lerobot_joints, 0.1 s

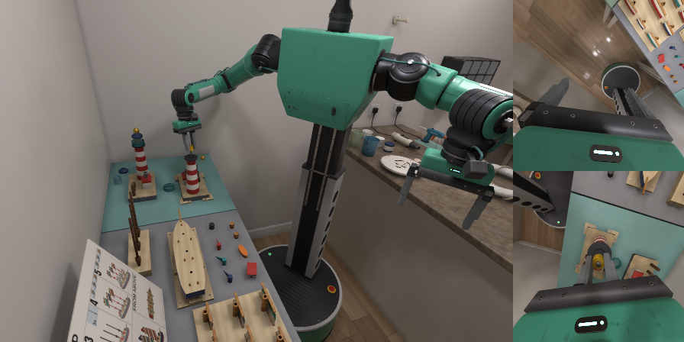R joints -43 53 30 127 67 -88 -67, 296 -465 255, 2 17 -98, 99 -15 0, 21. L joints 45 78 -37 122 87 -102 40, 443 421 451, 0 0 -100, 0 -100 0, 110. Torso joints 903. Base. Camera 1039 357 782, -73 -47 -50, -57 82 7
{"right_j1.pos": -42.7, "right_j2.pos": 53.2, "right_j3.pos": 29.8, "right_j4.pos": 127.1, "right_j5.pos": 67.3, "right_j6.pos": -87.7, "right_j7.pos": -67.4, "right_grip.pos": 19, "left_j1.pos": 45.0, "left_j2.pos": 77.6, "left_j3.pos": -37.1, "left_j4.pos": 122.1, "left_j5.pos": 87.1, "left_j6.pos": -101.8, "left_j7.pos": 40.0, "left_grip.pos": 100, "t1.pos": 903.3, "forward.pos": 0.0, "left.pos": 0.0, "turn_left.pos": 0.0}

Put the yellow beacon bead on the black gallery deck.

{"right_j1.pos": -42.3, "right_j2.pos": 52.7, "right_j3.pos": 26.7, "right_j4.pos": 125.4, "right_j5.pos": 65.2, "right_j6.pos": -85.3, "right_j7.pos": -68.2, "right_grip.pos": 13, "left_j1.pos": 44.9, "left_j2.pos": 77.6, "left_j3.pos": -37.1, "left_j4.pos": 122.1, "left_j5.pos": 87.2, "left_j6.pos": -101.8, "left_j7.pos": 39.9, "left_grip.pos": 100, "t1.pos": 903.3, "forward.pos": -0.1, "left.pos": 0.0, "turn_left.pos": 0.0}
